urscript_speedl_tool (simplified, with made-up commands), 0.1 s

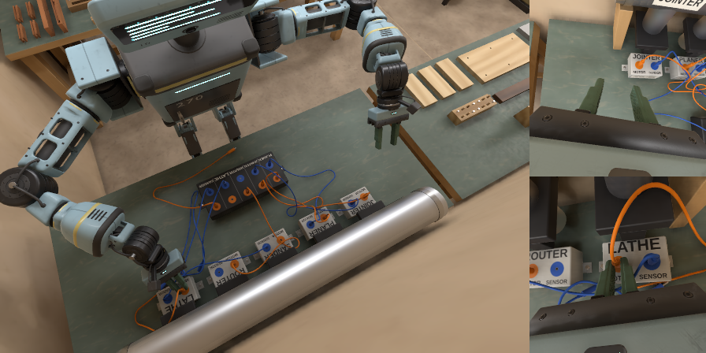R -239 868 -5, 35 78 -51, -83 0 -56, 11. L 408 737 430, 18 79 -59, -96 0 -28, 44. Base. Camera 935, 2 92 39, 100 -2 0

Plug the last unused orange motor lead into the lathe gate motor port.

right: speedl(in_tool([0.006, 0.001, -0.008, 0.00, 0.00, 0.00]), a=5)
right: rq_move(255)
left: speedl(in_tool([0.000, 0.000, 0.000, 0.00, 0.00, 0.00]), a=5)
left: rq_move(153)
set_base([0.000, 0.000, 0.00])
